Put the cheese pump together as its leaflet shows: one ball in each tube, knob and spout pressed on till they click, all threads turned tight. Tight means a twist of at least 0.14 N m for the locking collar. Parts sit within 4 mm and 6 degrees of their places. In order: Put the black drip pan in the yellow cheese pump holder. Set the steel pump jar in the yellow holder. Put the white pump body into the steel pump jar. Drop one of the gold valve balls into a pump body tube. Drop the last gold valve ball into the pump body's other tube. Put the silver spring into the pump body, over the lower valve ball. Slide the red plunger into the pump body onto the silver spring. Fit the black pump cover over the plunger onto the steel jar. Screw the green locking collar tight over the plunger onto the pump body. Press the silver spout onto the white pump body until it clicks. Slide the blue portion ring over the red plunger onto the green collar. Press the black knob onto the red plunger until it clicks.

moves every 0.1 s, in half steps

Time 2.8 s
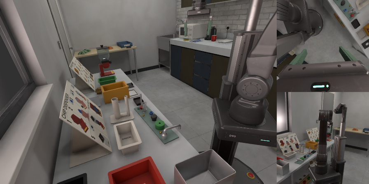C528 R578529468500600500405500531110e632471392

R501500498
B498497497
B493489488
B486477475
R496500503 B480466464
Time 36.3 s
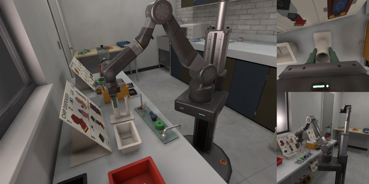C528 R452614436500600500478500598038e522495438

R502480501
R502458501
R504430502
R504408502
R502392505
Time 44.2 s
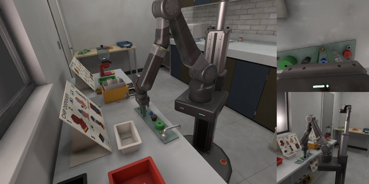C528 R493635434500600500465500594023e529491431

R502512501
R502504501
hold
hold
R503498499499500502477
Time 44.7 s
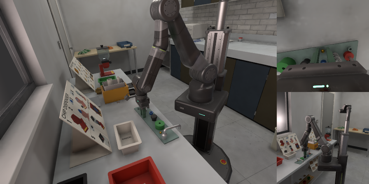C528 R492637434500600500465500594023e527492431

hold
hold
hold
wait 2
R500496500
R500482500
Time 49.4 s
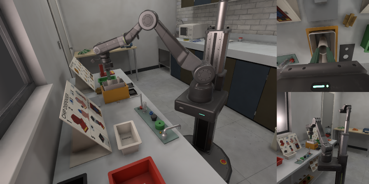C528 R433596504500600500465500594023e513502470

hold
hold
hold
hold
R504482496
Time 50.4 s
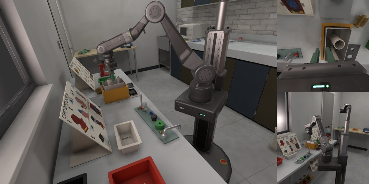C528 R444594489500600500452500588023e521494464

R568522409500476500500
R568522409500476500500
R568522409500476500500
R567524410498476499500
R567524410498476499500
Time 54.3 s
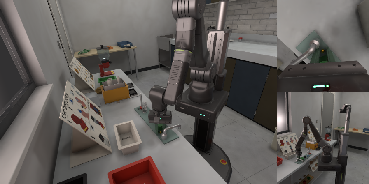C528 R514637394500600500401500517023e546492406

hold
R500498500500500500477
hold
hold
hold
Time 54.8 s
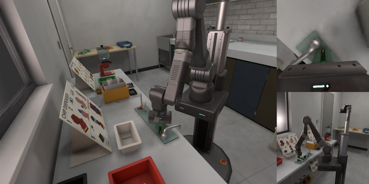C528 R514637393500600500401500517011e546492406

hold
hold
R502496501
R502482501
R500462504
R494438517
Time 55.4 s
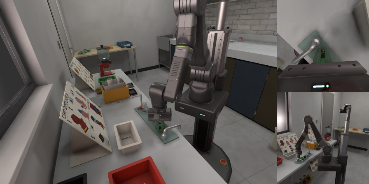C528 R514631394500600500401500517011e548489409

R486426533
R471434559
R457452581
R449464593
R447468597
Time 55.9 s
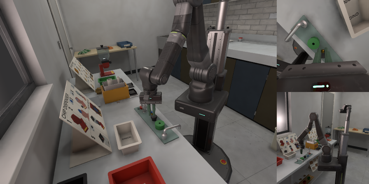C528 R504617412501600499401501517011e551481426

R447470597
R449470598
R449470598
R449470598
R447472597
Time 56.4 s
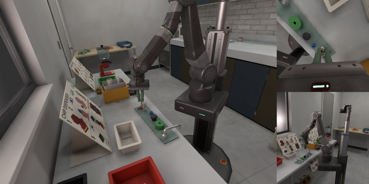C528 R490609438500600499401501517011e549479440

R447470597
R447470597
R447470597
R447472597
R450472596
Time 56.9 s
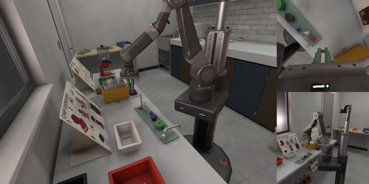C528 R475601463500600499401501517011e543480451

R450470596
R450470596
R448470595
R451470594
R451468594
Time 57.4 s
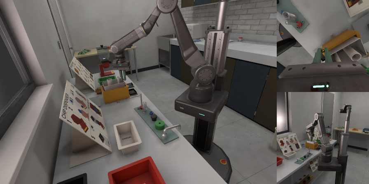C528 R461594489500600500401500517011e535484461

R451470594
R451474590
R458480580
R471492557
R483502534
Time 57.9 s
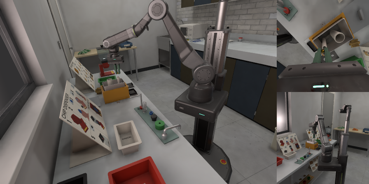C528 R450589509500600500401500517011e526491471

R493504514
hold
hold
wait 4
R502498496
hold
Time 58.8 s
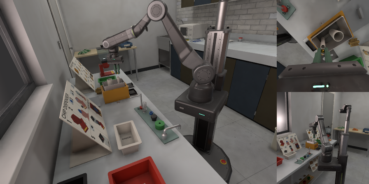C528 R449590510500600500401500517011e525492472

hold
hold
R503510499
R503520499
R502524501
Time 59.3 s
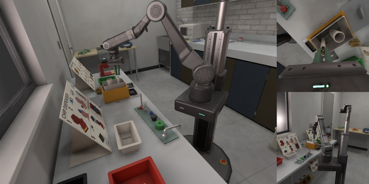C528 R449592510500600500401500517011e524493472

R502520501
R503514499
R501506498500500500512
hold
hold
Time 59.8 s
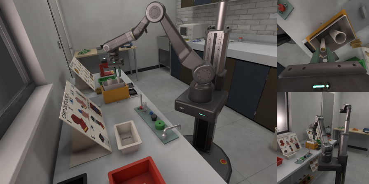C528 R449595510500600500401500517023e523494473

R503498499
hold
hold
hold
hold
R504482496
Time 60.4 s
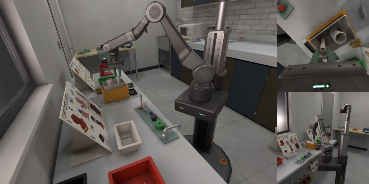C528 R449595510500600500401500517023e523494473

R511468487499502502523
R528468462499508502500
R548480435500512500500
R561490414500516500500
R566498408500518500500
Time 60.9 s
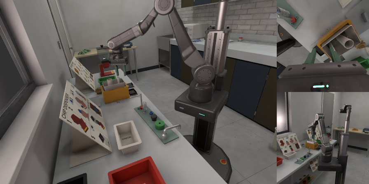C528 R460589495499600500404500526046e533486466

R568502409500518500500
R568504409500518500500
R567504406500520500500
R567502406498520499500
R567502406498518499500
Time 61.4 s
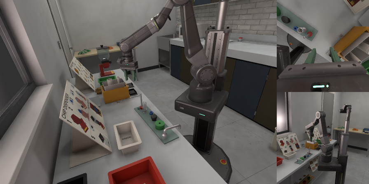C528 R478591471499600500410499543046e550477456

R568504409498518499500
R566506408500518500500
R564516411500518500500
R552546427498514499500
R537578447498510499500
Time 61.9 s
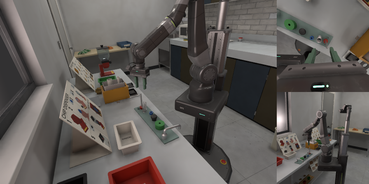C528 R493598449499600500417499556046e561474449

R522594469
R513590484498502499500
R504568496
R501544498
R503522499
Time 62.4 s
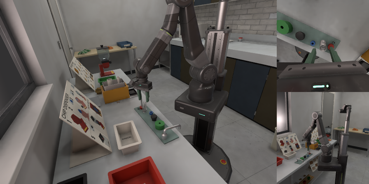C528 R495616446500600500418500558046e546479443

hold
hold
hold
R502512501
R501526503
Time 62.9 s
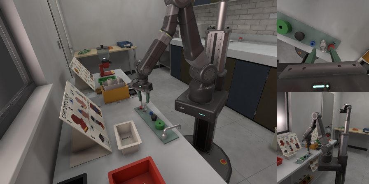C528 R496618446500600500418500557046e544480443

R501530503
R502526501
R503514499
hold
hold
R502498501500500500460
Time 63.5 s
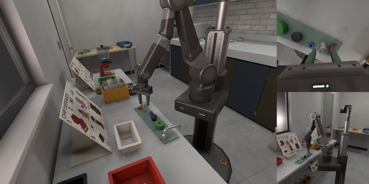C528 R496623446500600500418500557046e539483442

R502500501500500500460
R501500498500500500460
hold
R502498501502500501460
R502498501
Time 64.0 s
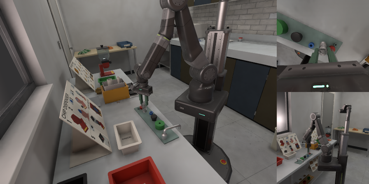C528 R495623446500600500418500557028e539483442

R503496499
R503482499
R502464501
R500438500
R500416500
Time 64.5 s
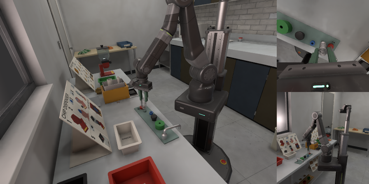C528 R495613446500600500418499557028e546479443

R502400501
R498396504
R487398513
R473406527
R453432546
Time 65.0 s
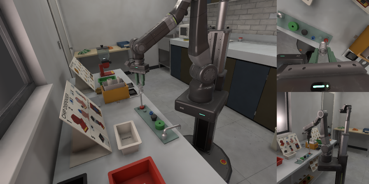C528 R491587450499600500418499557028e565473450

R434458561
R423478569
R422484571
R424488572
R423486573
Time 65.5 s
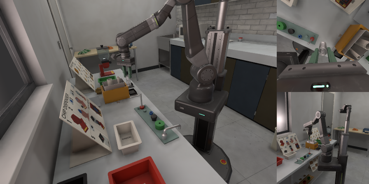C528 R473582467500600500418500557028e552477454

R423486573
R424486572
R425486570
R426486573
R426486573
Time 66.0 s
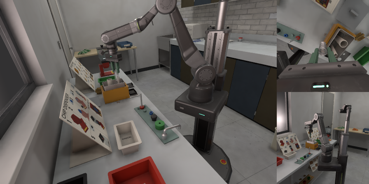C528 R450578488500600500418500557028e534485461

R427486571
R429490565
R439494559
R457502541
R475508523
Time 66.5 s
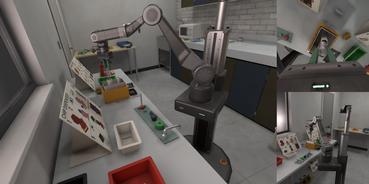C528 R434578503500600500418500557028e518497469

R491506509
hold
hold
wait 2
R503510499
R504520500
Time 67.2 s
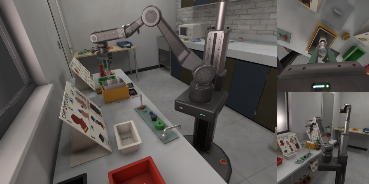C528 R433579504500600500418500557028e517498470

R503524499
R503522499
R503528499
R503532499
R503542499
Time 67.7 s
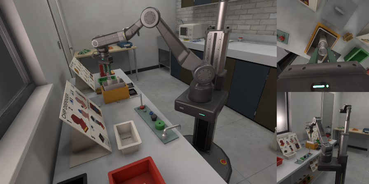C528 R433587504500600500418500557028e515500470

R503548499
R503542499
R502528501
R503514499
R503504499500500500512
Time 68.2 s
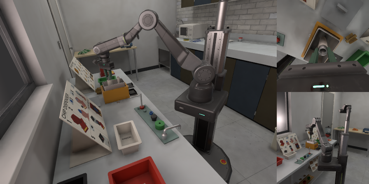C528 R433596504500600500418500557028e513502470

hold
hold
hold
hold
hold
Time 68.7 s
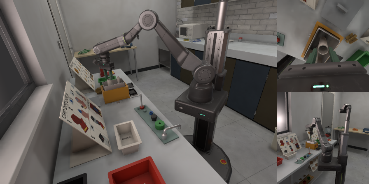C528 R433596504500600500418500557040e513502470

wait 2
R503484499500502500500
R510470494500504500490
R532474476500508500500
R555488456500514500500
R569502443500520500500
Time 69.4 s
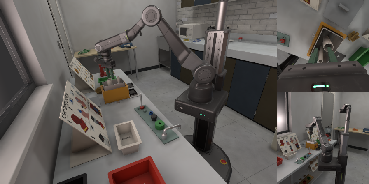C528 R439592499500600500422500562030e519496468

R576512437500522500500
R580518435498524499500
R581518435498524499500
R580518435500522500500
R580518435500522500500
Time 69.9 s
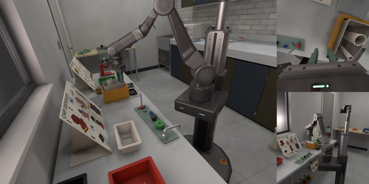C528 R459597482500600500437500578030e533486460

R580518435500524500500
R579520436498524499500
R579520436498522499500
R579518436500522500500
R574516441500520500500
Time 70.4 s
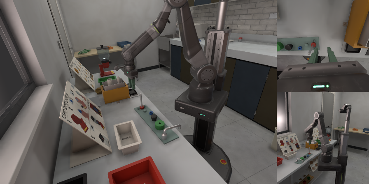C528 R480602465499600500455500589030e546479453

R563514449498518499500
R545510464498514499500
R530506475500510500500
R515502487
hold
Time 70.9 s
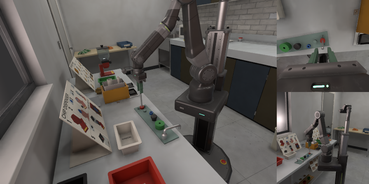C528 R491605457499600500465499594030e552477450

R502500501
hold
hold
hold
R501514498
R502530496
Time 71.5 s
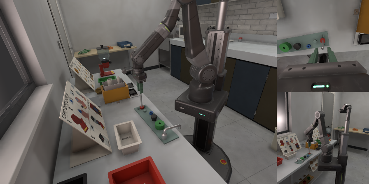C528 R491606457500600500465500594030e551477449

R502544496
R503550499
R502544501
R500532500
R503516499
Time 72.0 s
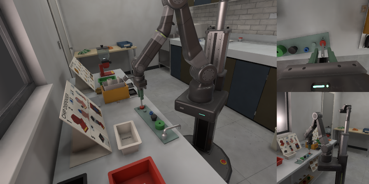C528 R491617456500600500465500594030e541481448

hold
hold
hold
R503498499500500500470
hold
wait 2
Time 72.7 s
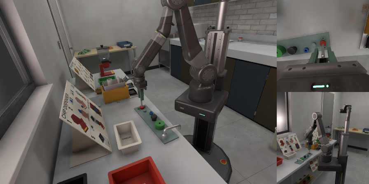C528 R491618456500600500465500594030e541481448

hold
hold
R500496500
R500482500
R500464500
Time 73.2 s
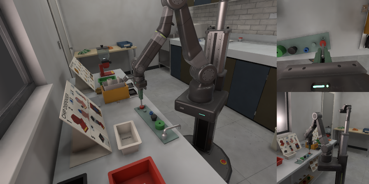C528 R491617456500600500465500594009e542481448

R496440503
R488422510
R471418528
R449428544
R434442556
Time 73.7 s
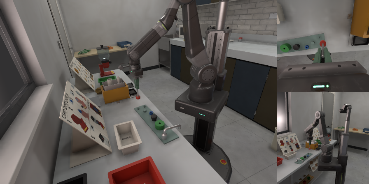C528 R484598462500600500465500594009e552477452

R427454562
R424458563
R425458561
R427458562
R427460562
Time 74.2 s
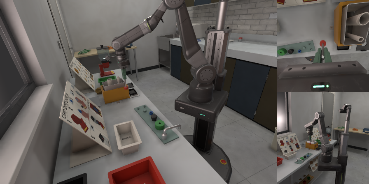C528 R464587478500600500465500594009e541481458

R427460562
R424458563
R424458563
R427458562
R433462558
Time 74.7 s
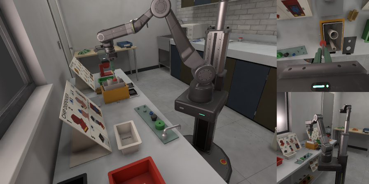C528 R443576495500600500465500594009e527490465

R441470551
R457486537
R474498521
R491502509
R498500504
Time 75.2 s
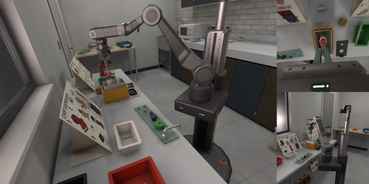C528 R433573504500600500465500594009e518497469

hold
hold
R503510499
R505520498
R504524497
